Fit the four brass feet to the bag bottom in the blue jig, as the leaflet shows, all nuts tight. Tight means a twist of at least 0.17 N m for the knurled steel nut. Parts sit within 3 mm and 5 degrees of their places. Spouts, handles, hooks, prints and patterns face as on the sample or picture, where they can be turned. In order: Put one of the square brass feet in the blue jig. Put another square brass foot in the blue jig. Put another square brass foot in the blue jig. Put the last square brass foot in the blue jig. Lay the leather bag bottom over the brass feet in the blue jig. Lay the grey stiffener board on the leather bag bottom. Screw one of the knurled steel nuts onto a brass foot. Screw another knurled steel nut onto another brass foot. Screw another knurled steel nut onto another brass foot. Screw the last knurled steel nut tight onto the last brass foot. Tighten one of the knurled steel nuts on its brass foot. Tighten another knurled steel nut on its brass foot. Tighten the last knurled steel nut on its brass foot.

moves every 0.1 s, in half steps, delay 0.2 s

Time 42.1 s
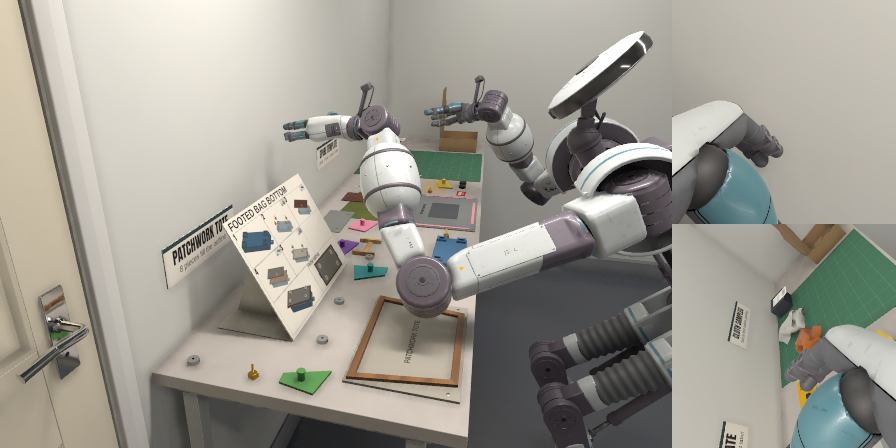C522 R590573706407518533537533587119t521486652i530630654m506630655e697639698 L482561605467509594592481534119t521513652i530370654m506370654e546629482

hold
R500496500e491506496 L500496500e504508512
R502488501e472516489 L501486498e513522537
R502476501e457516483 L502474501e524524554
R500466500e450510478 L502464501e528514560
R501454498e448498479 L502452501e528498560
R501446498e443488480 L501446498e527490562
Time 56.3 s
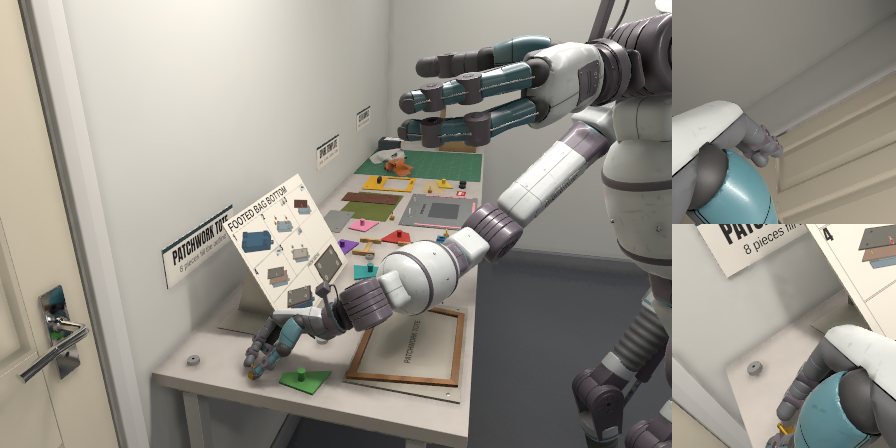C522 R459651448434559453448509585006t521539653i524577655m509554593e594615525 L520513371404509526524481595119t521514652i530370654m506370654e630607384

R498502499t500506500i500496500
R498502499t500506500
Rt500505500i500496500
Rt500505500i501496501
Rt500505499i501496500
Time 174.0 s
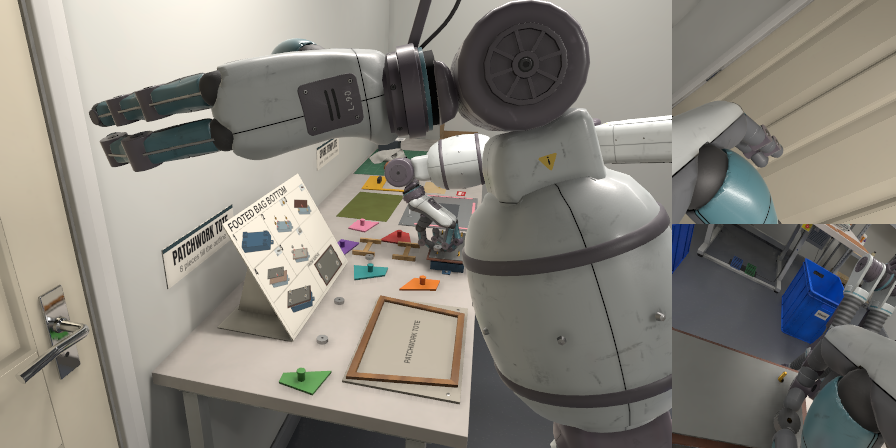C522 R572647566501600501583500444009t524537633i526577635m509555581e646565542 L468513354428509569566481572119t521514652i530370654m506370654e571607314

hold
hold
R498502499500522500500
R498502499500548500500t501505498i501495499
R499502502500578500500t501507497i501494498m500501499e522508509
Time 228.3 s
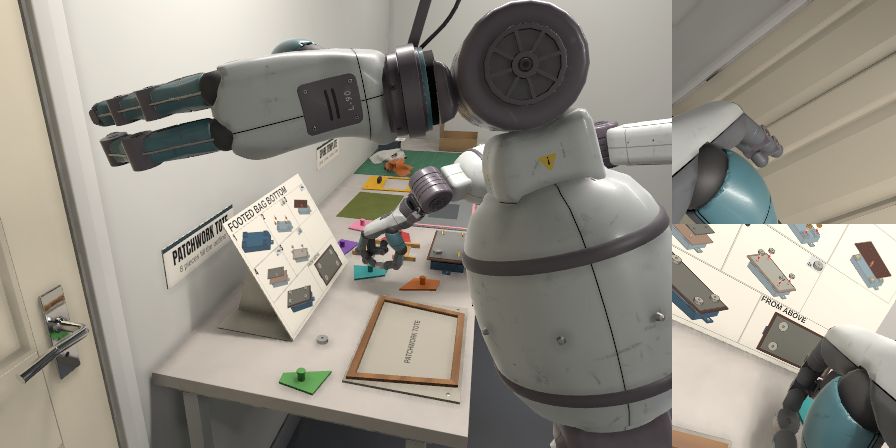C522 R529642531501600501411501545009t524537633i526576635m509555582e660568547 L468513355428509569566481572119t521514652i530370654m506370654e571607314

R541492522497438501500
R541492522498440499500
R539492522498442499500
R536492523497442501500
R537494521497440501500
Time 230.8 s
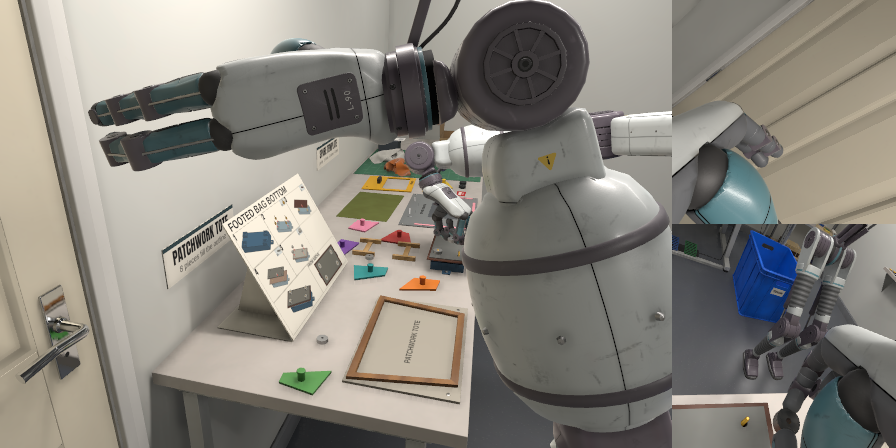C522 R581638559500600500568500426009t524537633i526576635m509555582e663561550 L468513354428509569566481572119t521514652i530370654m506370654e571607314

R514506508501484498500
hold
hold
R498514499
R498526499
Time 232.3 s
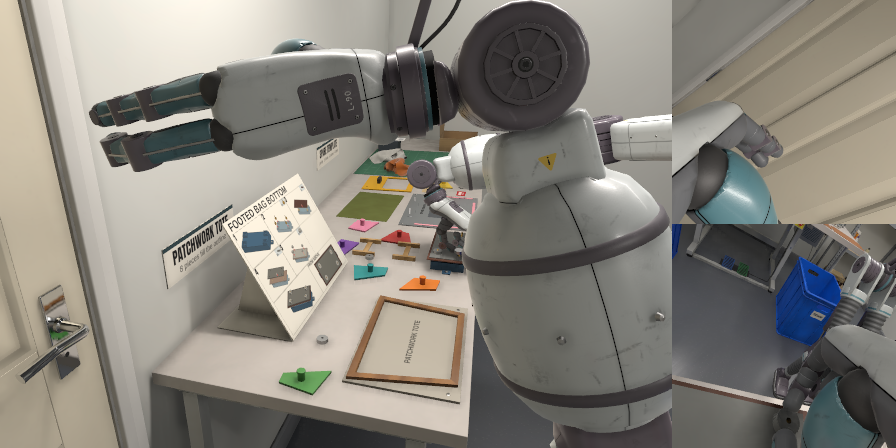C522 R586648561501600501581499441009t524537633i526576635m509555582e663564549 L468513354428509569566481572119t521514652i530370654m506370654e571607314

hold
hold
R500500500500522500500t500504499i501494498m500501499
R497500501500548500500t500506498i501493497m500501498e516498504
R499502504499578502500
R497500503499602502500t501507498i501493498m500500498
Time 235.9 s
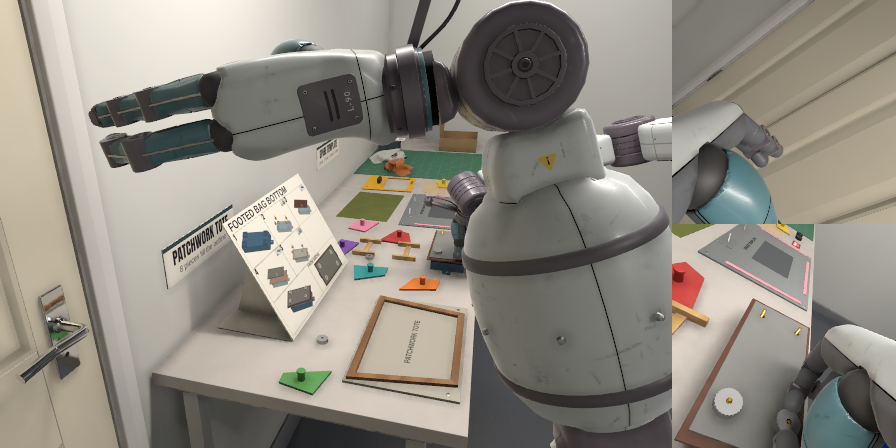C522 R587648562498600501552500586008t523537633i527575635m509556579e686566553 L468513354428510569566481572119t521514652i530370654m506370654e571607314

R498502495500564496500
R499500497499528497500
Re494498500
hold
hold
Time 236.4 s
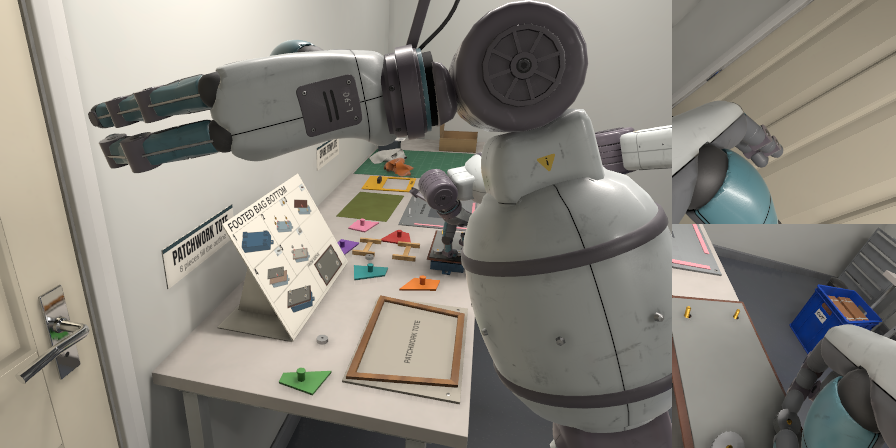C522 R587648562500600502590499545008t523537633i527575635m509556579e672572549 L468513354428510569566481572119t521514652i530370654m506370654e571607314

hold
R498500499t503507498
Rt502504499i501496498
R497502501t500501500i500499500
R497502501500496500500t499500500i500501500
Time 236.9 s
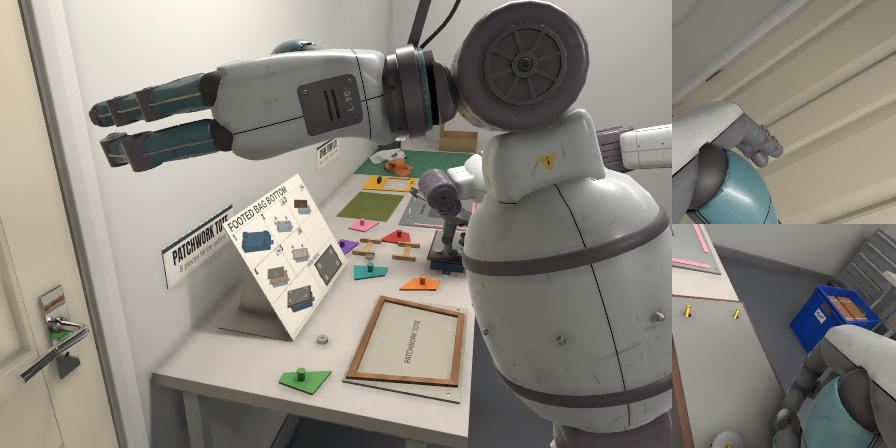C522 R587648562501600501589499545008t524537633i527575635m509556579e672571549 L468513354428509569566481572119t521514652i530370654m506370654e571607314

R499502502500488500500t500499500
R499502502500468500500
R501500503500430500500t500498500i500501500
R500498504500398500500t500495501i500504500e568456523
R503496503500384500500t500494500i499507499m500499506
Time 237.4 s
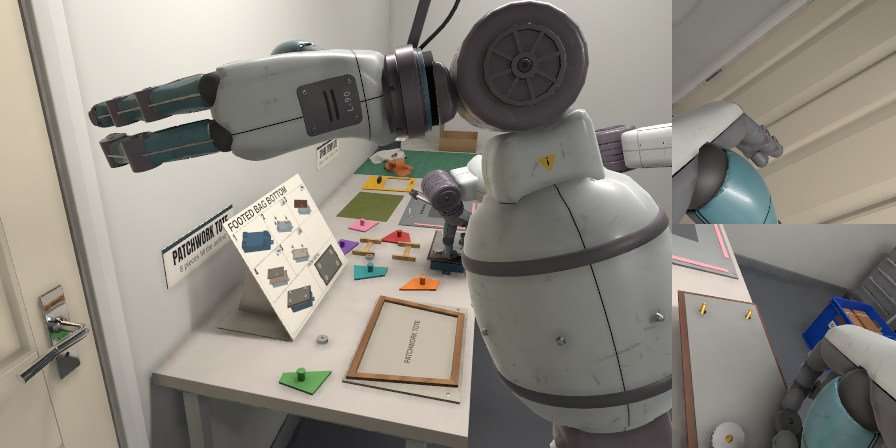C522 R587649562501600501581499559011t523535633i526577636m509556579e673571550 L468513354428509569566481572119t521514652i530370654m506370654e571607314

R501496503500382500500t501497499m500500507
R501498503500382500500t501501500i500502500m500500507
R499498504499382502500t501503500m499500507
R499498504497380503500t500503500i500499500m499499506
R501498503497388503500m500499504
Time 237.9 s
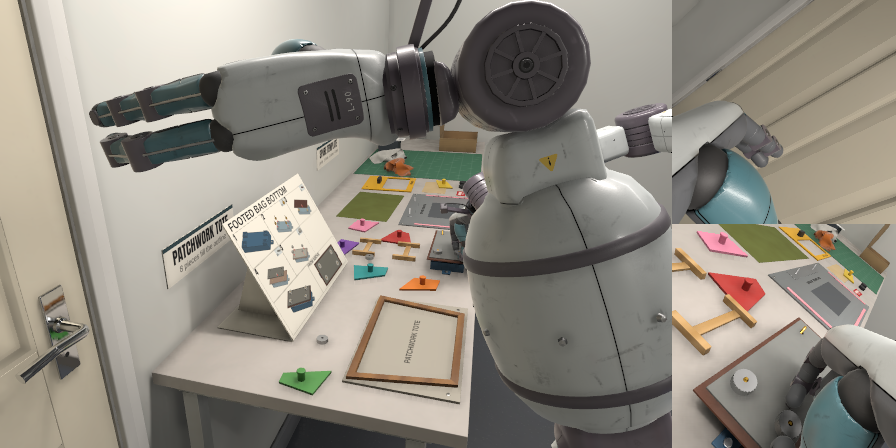C522 R587648562502600501490499600018t524531633i526583635m509555587e694559555 L468513354428509569566481572119t521514652i530370654m506370654e571607314

R501496503499404504500m500500502
R499498502499418504500
R497498501497428503500
R497498503497440503500
R497498501497448503500
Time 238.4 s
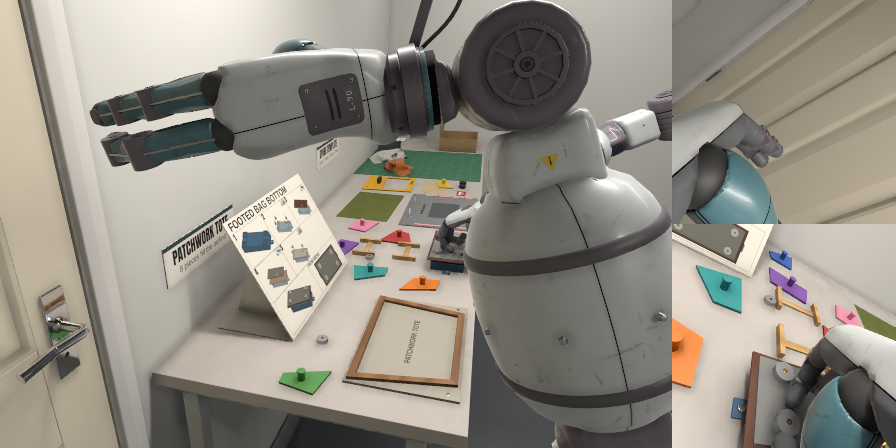C522 R587648562502600501417501555015t524534633i526583635m508554592e713549555 L469513354428509569566481572119t521514652i530370654m506370654e571607314

R499500502497452501500
R499500502497454501500
R497500501497454501500
R497500501500454500500
R497500501500452500500
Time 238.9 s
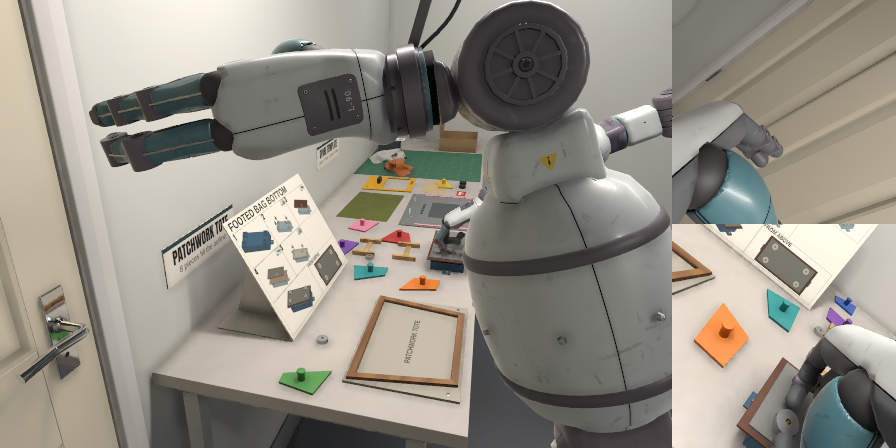C522 R586648562501600500401501512015t524534633i526583635m508554592e716547555 L468513354428509569566481572119t521514652i530370654m506370654e571607314

R498500499500452500500e480504503
R498500499498452499500
R496498499498450499500
R499502497498442499500
R499500497500432500500
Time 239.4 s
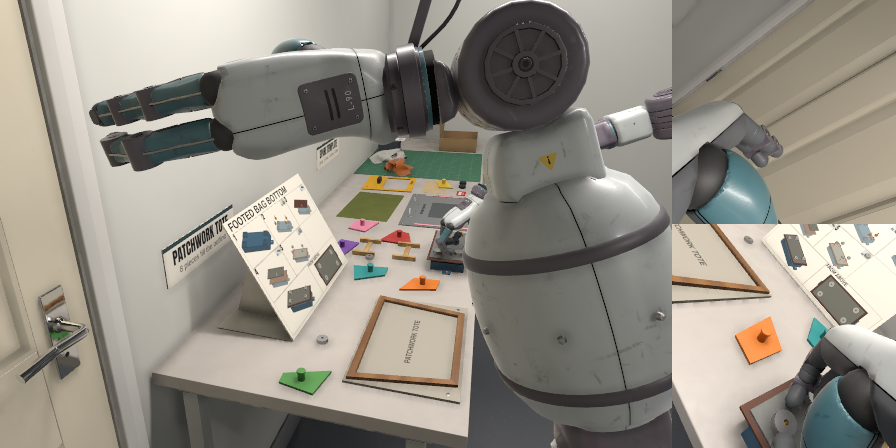C522 R586648562501600500405501469015t524534633i526583635m508554592e712548556 L468513354428509569566481572119t521514652i530370654m506370654e571607314

R499500497501426498500
R497500497501410498500
R497502497501392498500e393540494
R499502497500384496500
R499502497501382496500
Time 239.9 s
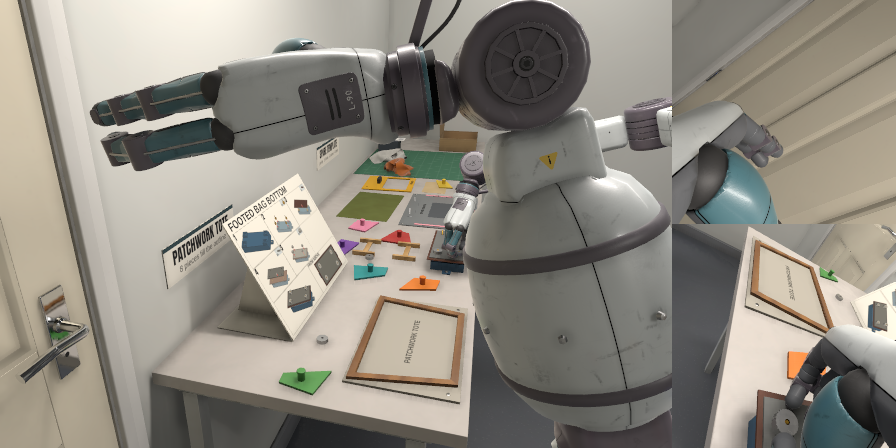C522 R586648562499600500446500416015t524534633i526583635m508554592e699556556 L469513354428509569566481572119t521514652i530370654m506370654e571607314

R501502496502382494500e384522478
R503502497504382495500
R503498497504382495500
R503502497504386495500e433498484
R500500500504424495500
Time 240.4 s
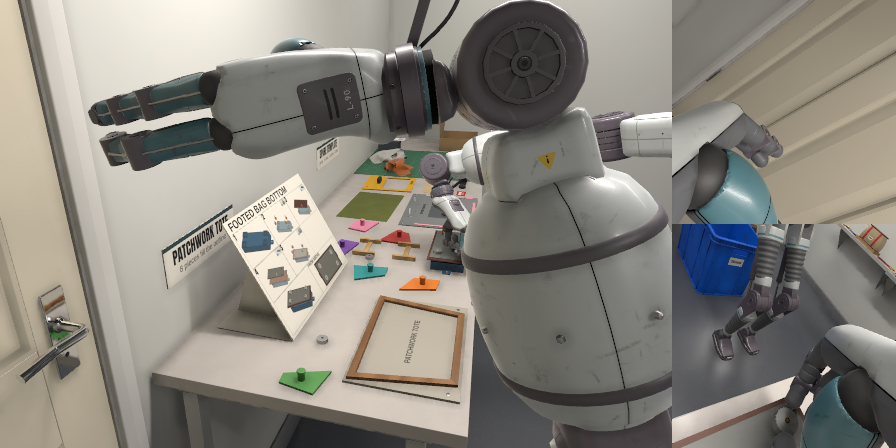C522 R586648561498600500547500412015t524534633i526583635m508554592e671562552 L468513355428509569566481572119t521514652i530370654m506370654e571607314

R501500503504468495500
hold
hold
R500500500
hold
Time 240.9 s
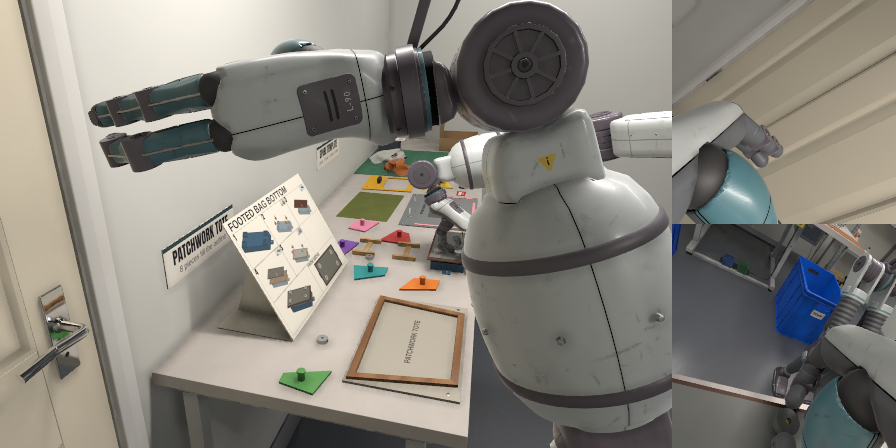C522 R586648561501600500581500441015t524534633i526583635m508554592e663562549 L468513355428509569566481572119t521514652i530370654m506370654e571607314

Rt500502500i500497500
Rt500504500i500495500
R502500501t500504500
Rt500503500i500495500
R500500500500506500500t500499499i500499499
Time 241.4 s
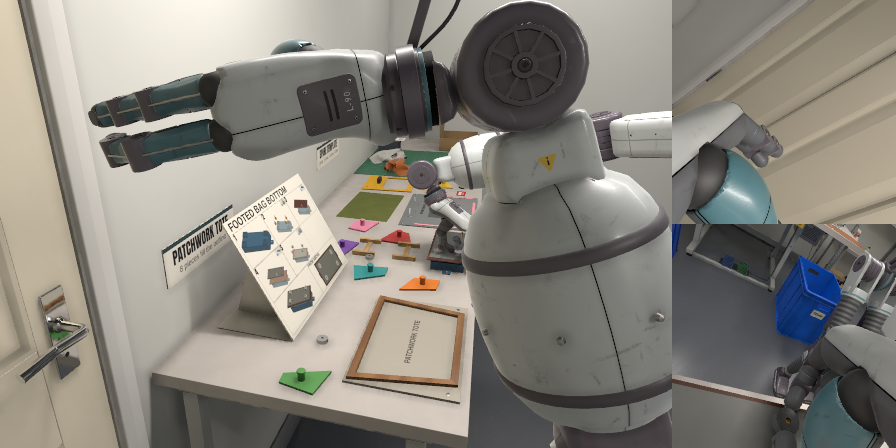C522 R586648561501600501581500441011t524536633i526579635m508554592e663562549 L468513354428509569566481572119t521514652i530370654m506370654e571607314

R500500500500514500500t501501498i501497498m500500498
R500502500500536500500t501505497i501495497m500500496
R499502502500576500500
R499500502499606502500t501506499i501495499m500500496e556500516
R499500504499616502500m500500496
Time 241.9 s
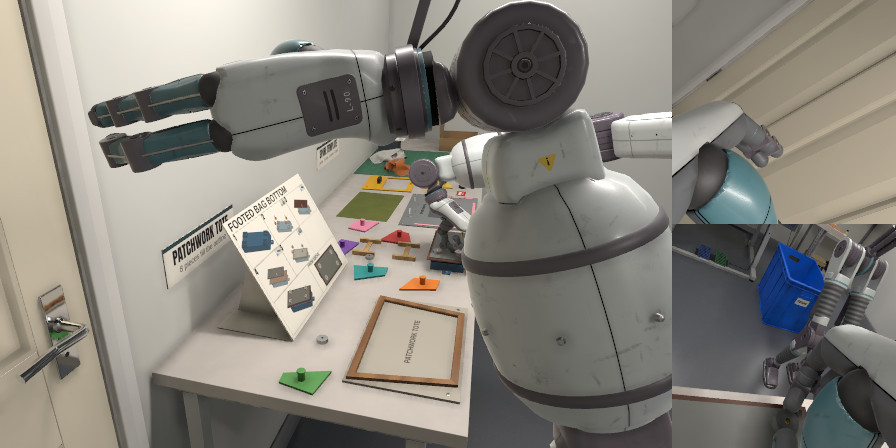C522 R586648561501600501568500427008t524537632i527576634m508555589e664562550 L468513354428509569566481572119t521514652i530370654m506370654e571607314

R499500504499618502500m500500496
R500502504499620504500t501506498i500494498m500500496e614480521
R500502504499620504500m500500496
R503502503499618504500m500500496
R503500503498608506500e607452508
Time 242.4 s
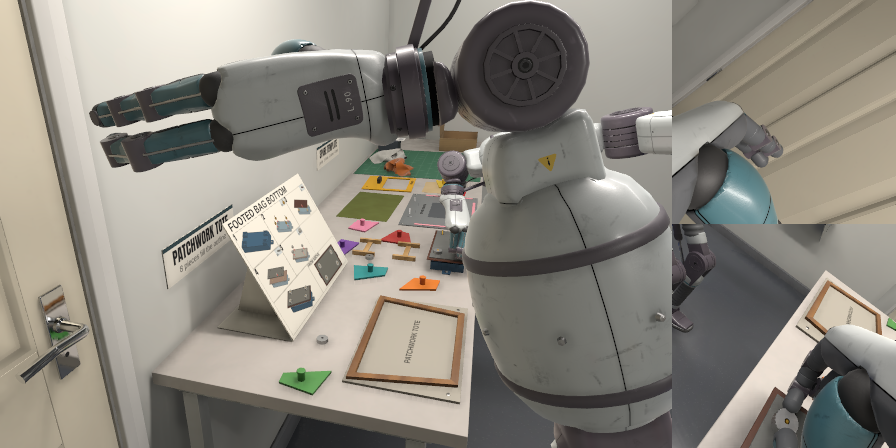C522 R586648562503600501471502404007t524538632i527576634m508555583e684561554 L468513355428509569567481572119t521514652i530370654m506370654e572607314

R501500503500590506500m500501498
R502502501500574504500
R502502501501566503500
R502502501501560503500
R503502499501552503500
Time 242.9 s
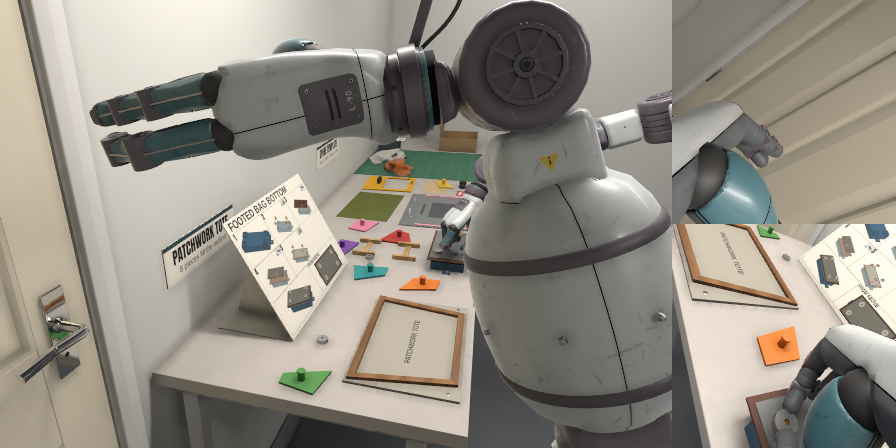C522 R586648562502600500409502458008t524537632i527575635m508556579e707551556 L469513354428509569566481572119t521514652i530370654m506370654e571607314

R501502498501548503500
R501502498499546502500
R501502498499546502500
R501504498502548501500
R501502498502548501500
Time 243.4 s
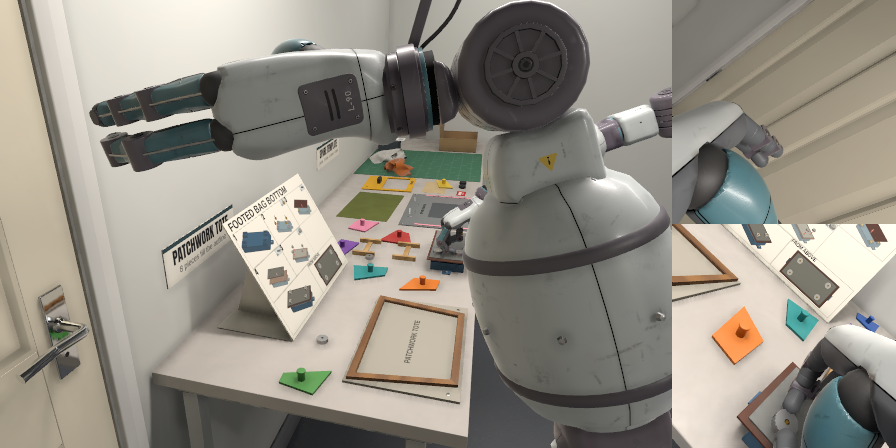C522 R586648562502600499400502503008t523537632i527575635m508556579e714547555 L468513355428509569566481572119t521514652i530370654m506370654e571607314

R501502498502548501500
R501504498502550501500
R501502498502552501500
R501502498500562500500
R501504498501574498500
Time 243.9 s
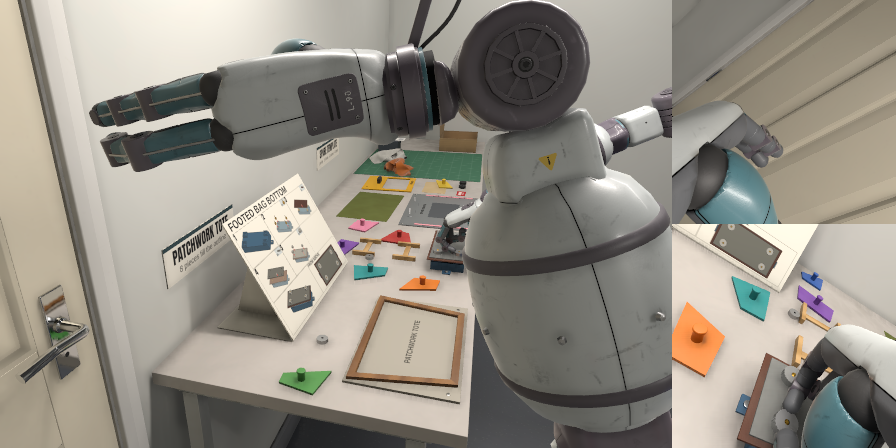C522 R587648563501600500411501545008t523537632i527576635m508556579e715547555 L468513354428509569566481572119t521514652i530370654m506370654e571607314

R501502498503584499500e449524504
R501502498503598499500
R499502497503610499500
R500504496501616496500
R500504496501618496500
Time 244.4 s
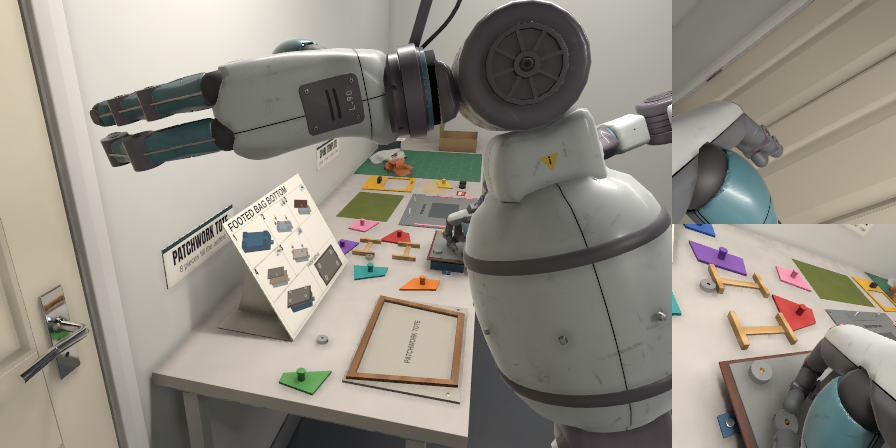C522 R587648563499600499465501594008t523537632i527576635m508556579e706552556 L469513354428509569566481572119t521514652i530370654m506370654e571607314

R500502496501620496500e390552485
R498502495501618496500
R497502497501618496500t503507498
R497502497500608496500
R499504497500566496500e449524482
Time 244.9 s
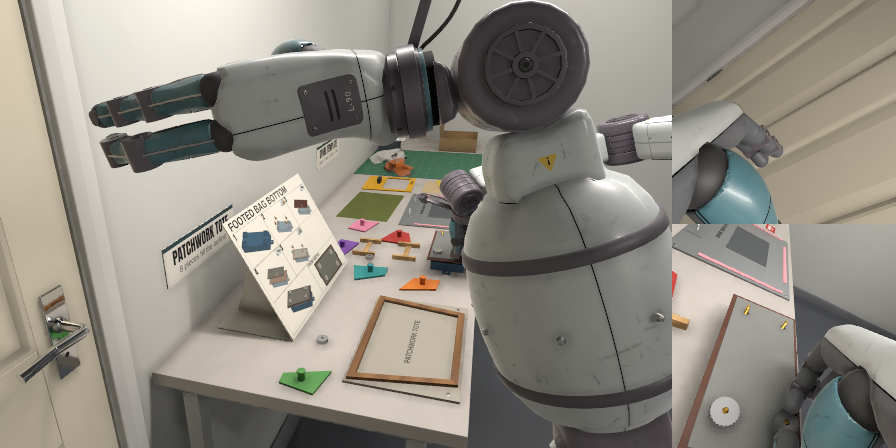C522 R587648562499600501564500576008t523537632i527576635m508556579e682565553 L468513354428510569566481572119t521514652i530370654m506370654e571607314

R498504499500524496500
hold
hold
hold
Rt501504499i500496499
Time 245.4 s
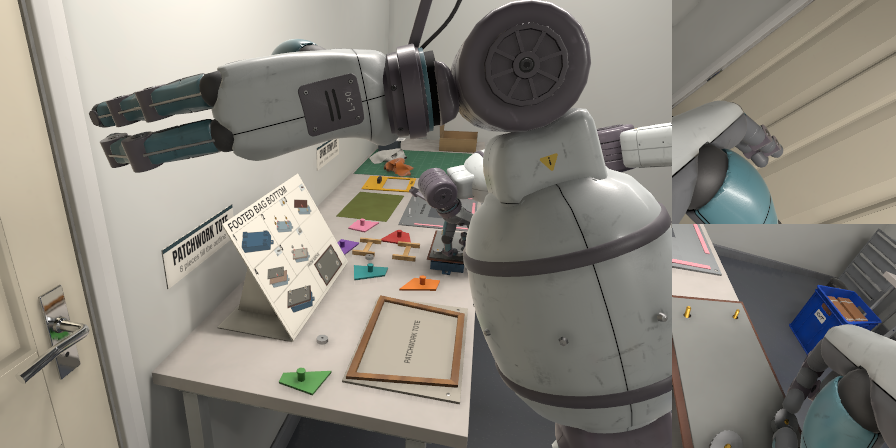C522 R587648561501600501589499545008t524538633i527576635m508556579e672570549 L469513354428509569566481572119t521514652i530370654m506370654e572607314

Rt500501500i500499500
R499502502500492500500t500499500i500501500
R499502502500476500500
R499502502500440500500t501499500i500501500
R500500504498406499500t500498500i500501500
R503498503498386499500t500496501i500503500e583452524
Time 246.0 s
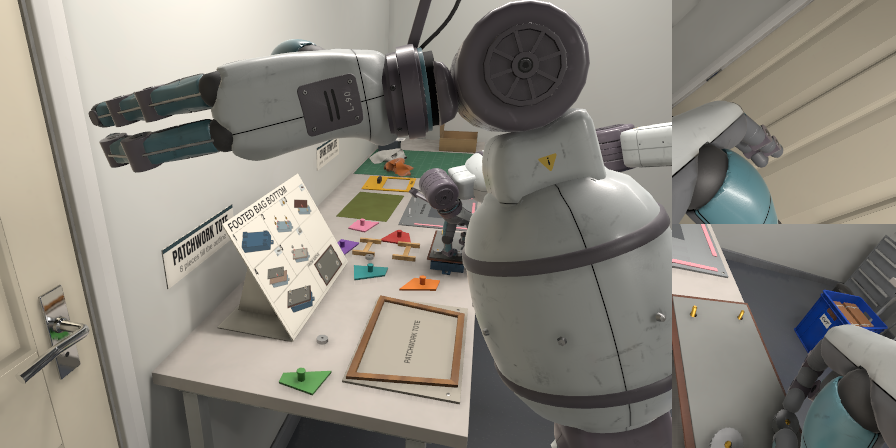C522 R587648562501600501586499552009t524537632i526577635m508556579e673570550 L468513354428509569566481572119t521514652i530370654m506370654e572607314

R503498503500382500500t500496500i500503499
R501498503499380502500
R499498502499380502500t500501500i499502500m500499506
R499498502499380502500m500500507
R499498502499384504500m500500507
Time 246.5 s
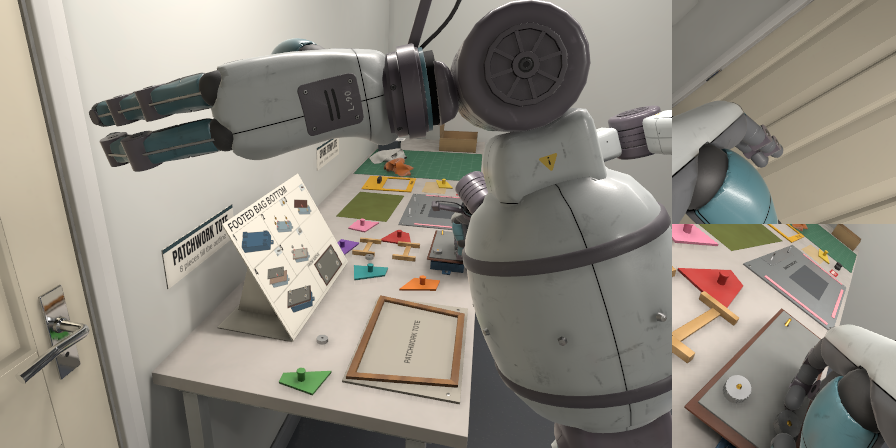C522 R587648562502600501507499600016t524532633i526581634m508556579e692559555 L468513354428509569566481572119t521514652i530370654m506370654e572607314

R499496502497400503500m500500507
R499496502497416503500m500499506
R497498501497424503500
R499500502497434503500m500500502
R499498502499444504500
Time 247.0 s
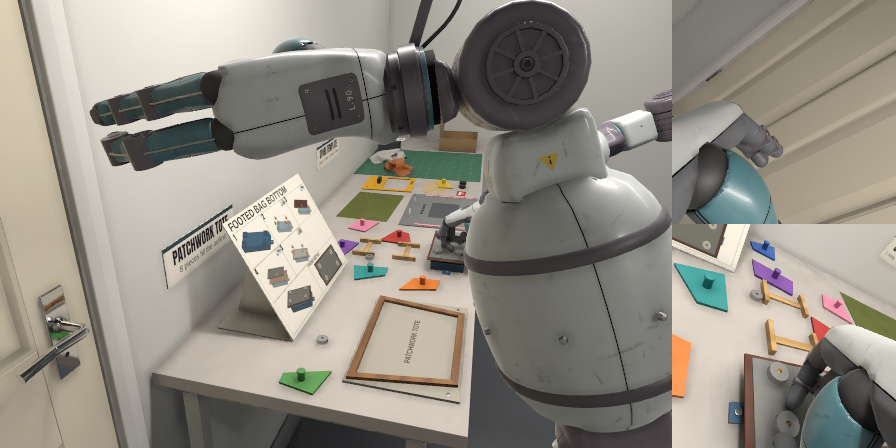C522 R587648562502600501424501564014t524534633i526582635m508554591e712549555 L469513354428509569566481572119t521514652i530370654m506370654e572607314

R499500502499452502500
R497500501497454501500
R497498501497454501500
R497498501498452499500
R497500501500452500500
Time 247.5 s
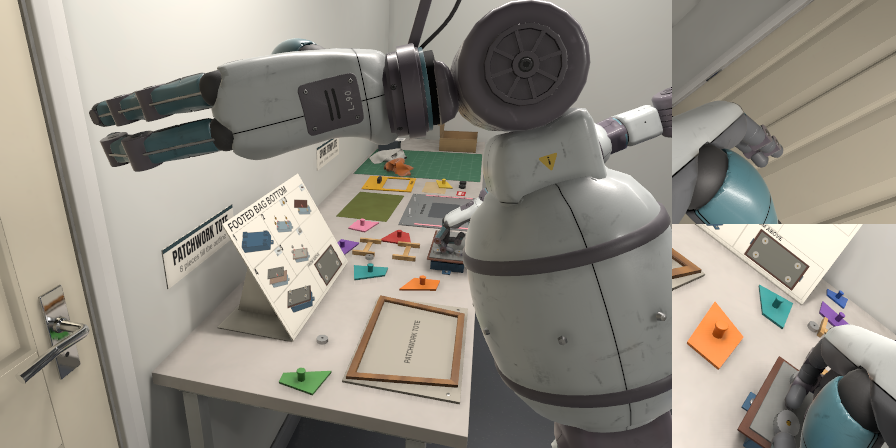C522 R586648562502600500402501519014t524534633i526582635m508554593e715546555 L468513354428509569566481572119t521514652i530370654m506370654e572607314

R498500499500452500500
R500500500498452499500e475506503
R498500499498450499500
R496498499498442499500
R499502497498434499500
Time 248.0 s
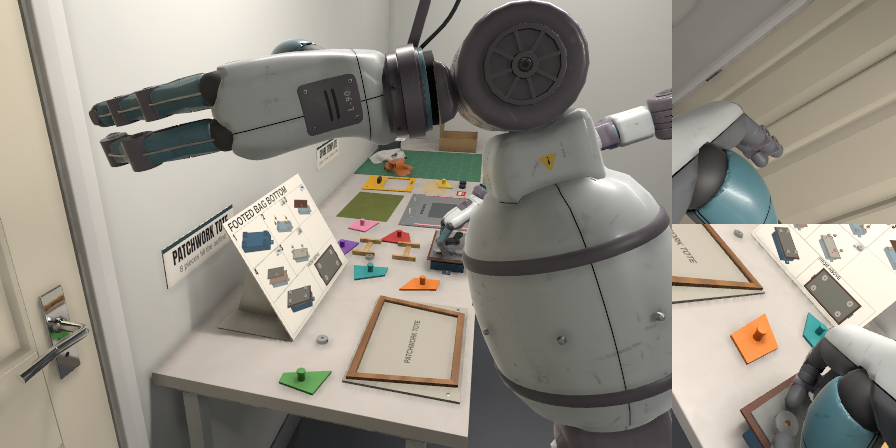C522 R586648562502600500403502476014t524534633i526582635m508554593e712548555 L468513354428509569566481572119t521514652i530370654m506370654e571607314

R496500499500428500500
R499502497501414498500
R500502496499396497500e399540495
R500502496499384497500
R497502497501382496500
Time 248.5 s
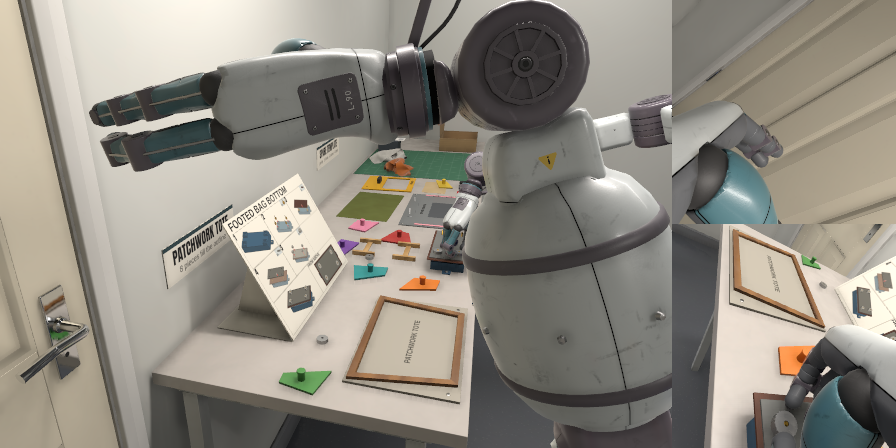C522 R586648562500600501435501424014t524534633i526582635m508554593e700555556 L469513355428509569566481572119t521514652i530370654m506370654e571607314

R499502497501382496500e381524479
R501500498502382494500
R503498499504380495500
R503502499504382495500e430500481
R502500501504416495500
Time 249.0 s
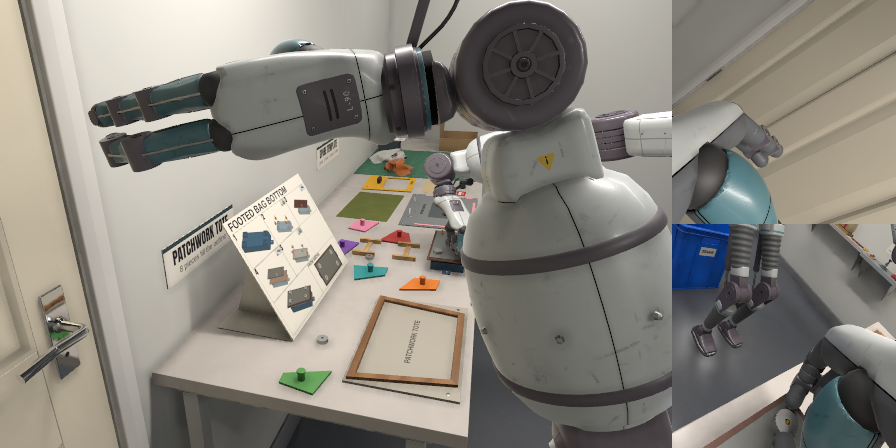C522 R586648561499600499534499406014t524534633i526582635m508554593e672562552 L468513355428510569566481572119t521514652i530370654m506370654e571607314

R500498500504462495500
hold
R502502501503498499500
hold
hold
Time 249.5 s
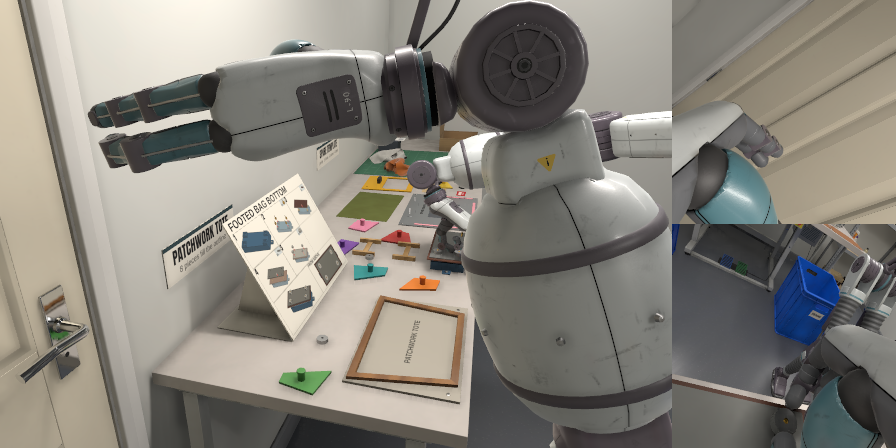C522 R586648561501600500581499441014t524534633i526582635m508554593e663562549 L468513354428509569566481572119t521514652i530370654m506370654e571607314

Rt500504500i501496500
Rt500505500
Ri501496500
R502500501500502500500t500498500i500496500
R502500501500508500500t500499499i500499499
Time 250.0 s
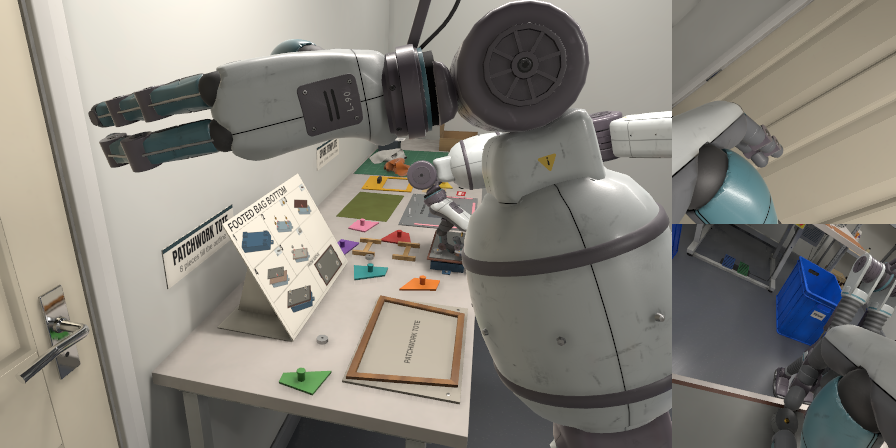C522 R586648561501600501581500441010t524536633i526579635m508554593e663562549 L468513354428509569566481572119t521514652i530370654m506370654e571607314

R500500500500518500500t500503498i500497498m500500497
R497502501500548500500t501507498i501495498m500499496
R497502503500586500500m500500496e537500510
R499502504500610500500t501506498i501495499m500500496
R500500506499618502500t501506498m500500496
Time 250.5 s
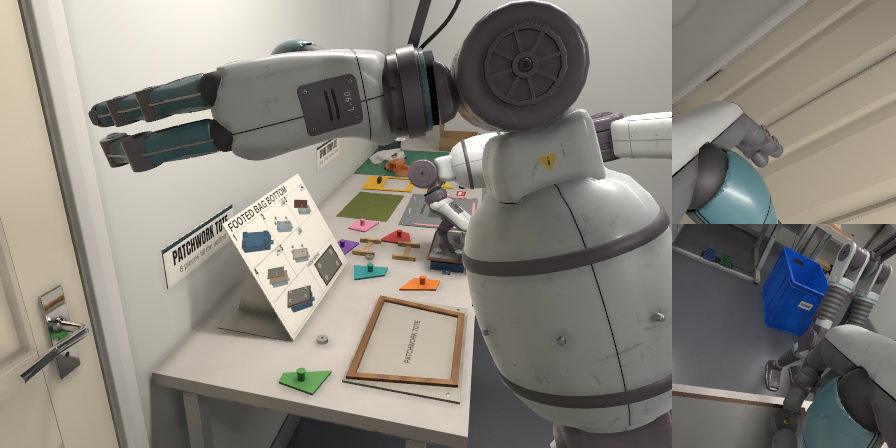C522 R586648561501600501570500429008t524537632i527577634m508554590e664563550 L468513354428509569566481572119t521514652i530370654m506370654e571607314

R500500506499620504500m500500496e605482522
R502500507499620504500m500500496
R502502505500618504500t502507498i501495498m500500496
R502502505500618504500
R503502503500604506500i500494498m500501497
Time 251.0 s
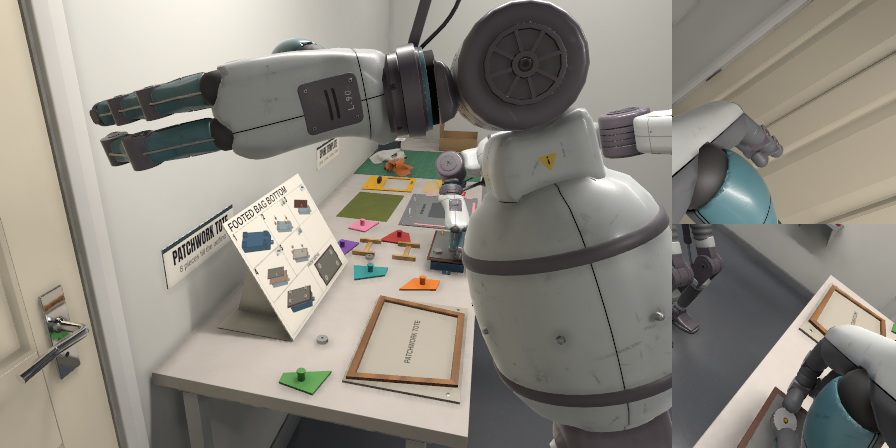C522 R585648562503600501475502403007t523538632i527576634m508554583e685560554 L468513355428509569567481572119t521514652i530370654m506370654e571607314

R503502503498584506500
R502502501499570504500
R502504501501564503500
R502504501501558503500
R502502501501550503500
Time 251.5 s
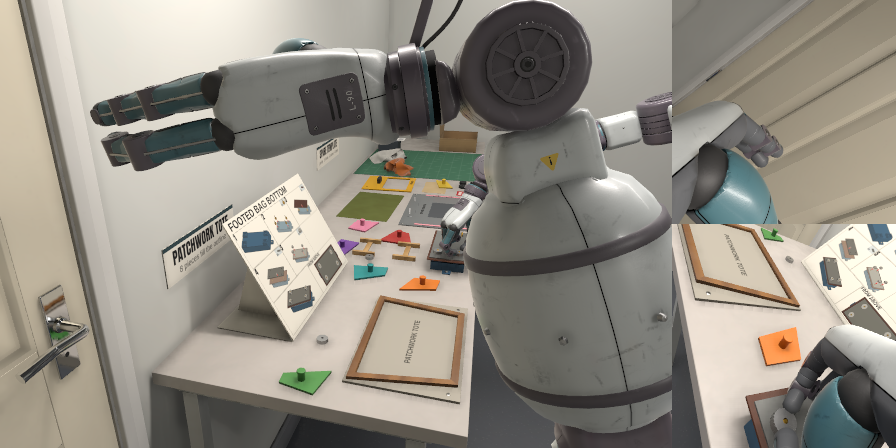C522 R586648563503600500410502455007t524538632i527576635m508555579e708551556 L469513354428509569566481572119t521514652i530370654m506370654e571607314

R503504499501548503500
R501504498501546503500
R501504498501546503500
R501504498500548500500
R501504498500548500500
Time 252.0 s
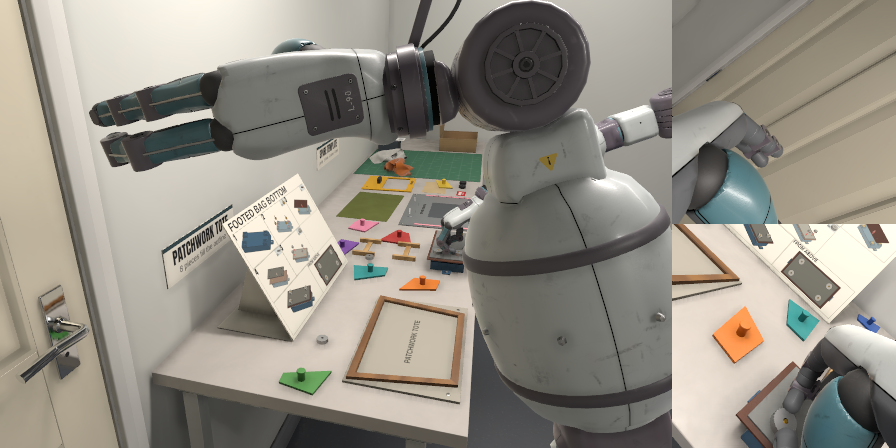C522 R586648563502600500400502501007t524538632i527576635m508555579e715547555 L468513354428509569566481572119t521514652i530370654m506370654e571607314

R500504500502548501500
R500504500502550501500
R501502498502554501500e484502502
R501504498502566501500
R500504500503578499500
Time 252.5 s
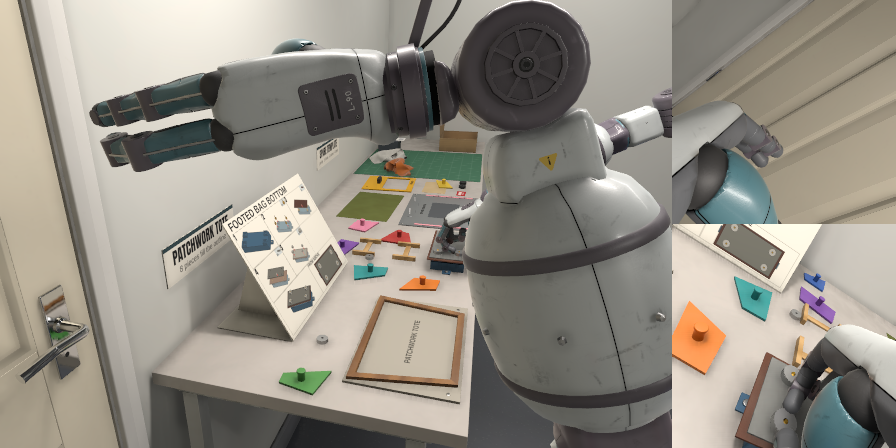C522 R587648563501600499410501543007t523538632i527576635m508555579e716547555 L469513354428509569566481572119t521514652i530370654m506370654e571607314

R501504498503588499500
R501504498501602498500
R500504496501614498500
R500504496503618497500
R500504496503618497500e389552488
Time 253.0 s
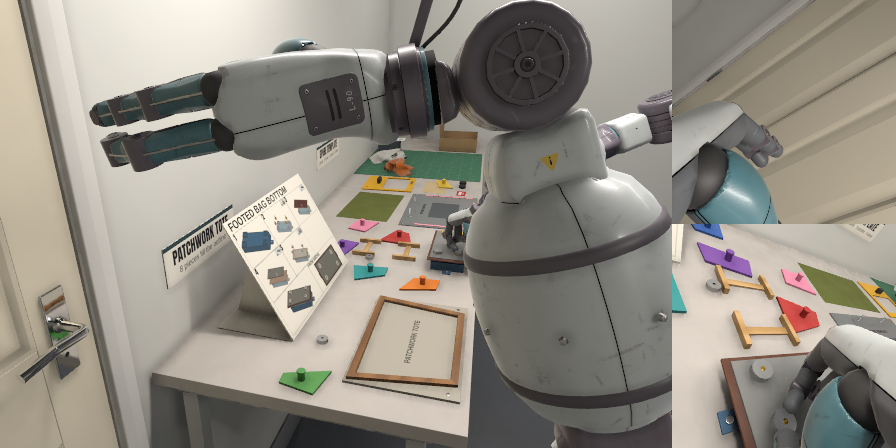C522 R588648563500600499461501592007t523538632i527575635m508555579e706552556 L469513354428509569566481572119t521514652i530370654m506370654e571607314

R500504496501618496500
R497504497500618496500
R497504497500618496500e407550474
R497504497500598496500t503507499m500501499
R498504499500554496500
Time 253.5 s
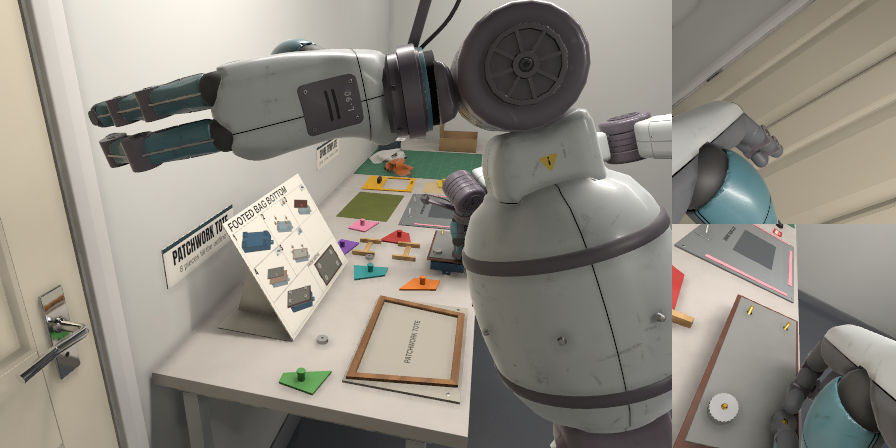C522 R588648562499600500561500579007t523538632i527575635m508555579e681565553 L468513354428509569566481572119t521514652i530370654m506370654e571607314

hold
hold
hold
R499504504t502504499i501497499
R498504506501498498500t500501500i500499500
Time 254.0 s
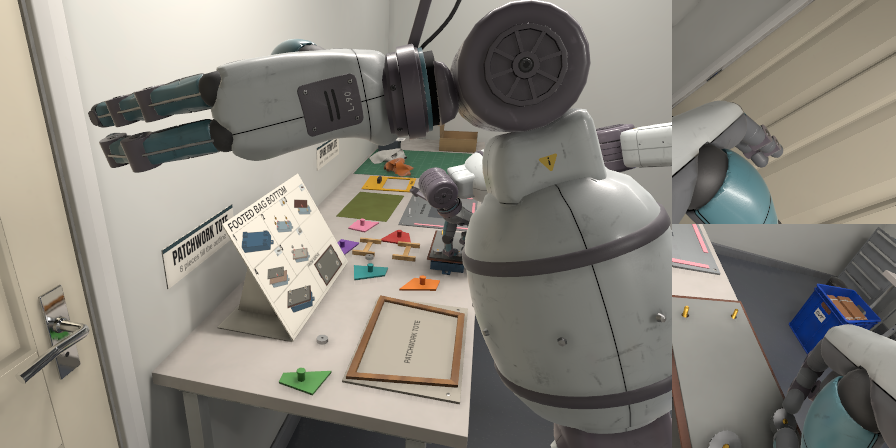C522 R587648561500600501589499545008t524538633i527576635m508556578e672570550 L468513354428509569566481572119t521514652i530370654m506370654e571607314

R499504504500492500500t500499500i500501500
R499504504500476500500t500499500
R500504504500440500500t501499500i500501500e534476513
R502502505500404500500t501498500i500501500
R503498503500386500500t500495500i499504499
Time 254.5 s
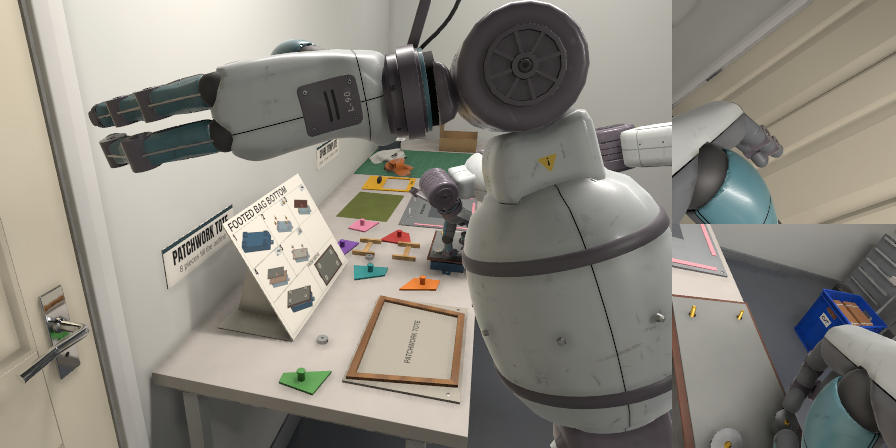C522 R587648562500600501586499551010t523537633i526577635m508556578e673570550 L468513354428509569566481572119t521514652i530370654m506370654e571607314

R504498501500382500500t499495500
R501496503500380500500i500502500e600442518
R499498504500380500500t500501500i500502500m500499506
R497498503497380501500m500499507
R500498500497384503500t501502500i500501500m500500507
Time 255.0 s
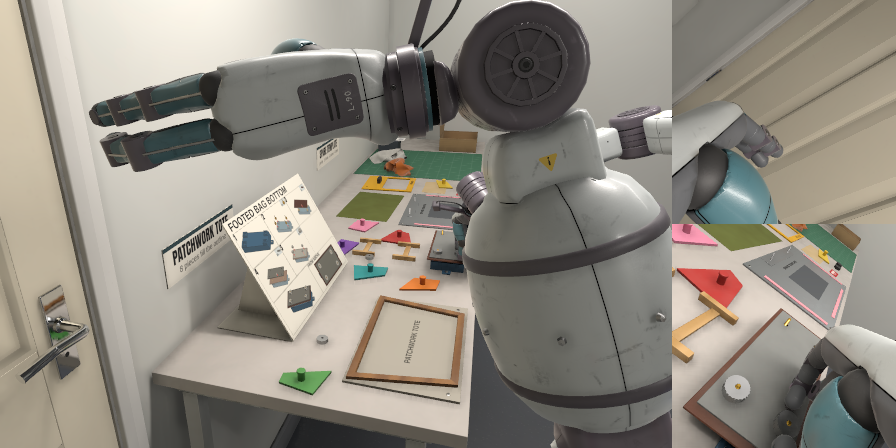C522 R587648562502600501507499600017t523531633i526581634m508556578e692559555 L469513354428509569567481572119t521514652i530370654m506370654e571607314

R500496500499400504500i500500501m500500507
R500496500499416504500m500499506
R497500501497426503500m500499505
R499498504497436503500
R497498501497446501500
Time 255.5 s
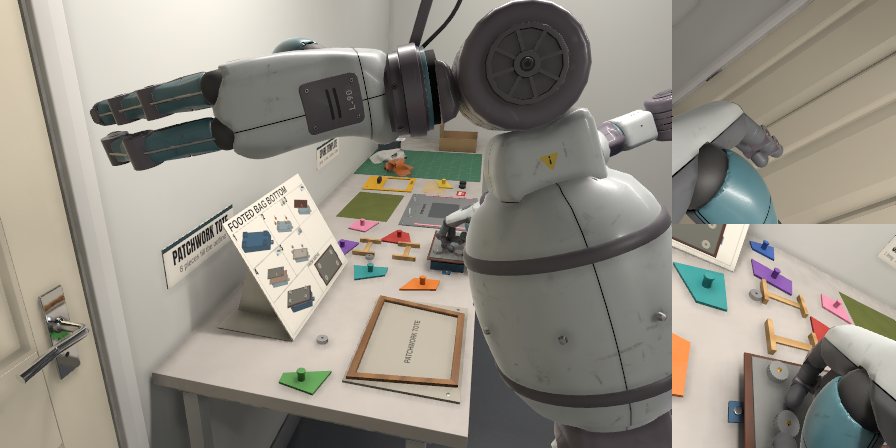C522 R587648562502600501424501565015t524533633i526582635m508555590e712548555 L469513354428509569566481572119t521514652i530370654m506370654e571607314

R497498501497450501500m500500501
R497500501497452501500
R499500502499454502500
R497500501499454502500
R497500501498454499500
